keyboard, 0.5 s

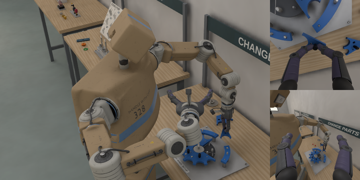R 145 728 1070, 13 7 99, 99 -2 -13, 126, tips 0 -74 146, 0 74 147. L 394 1264 1495, 1 100 0, -13 0 99, 7, tips 0 13 145, 0 -11 146. Base. Camera 1365, -4 55 84, 100 7 0

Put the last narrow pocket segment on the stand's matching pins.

L> a49 r10 s63 q30 x7
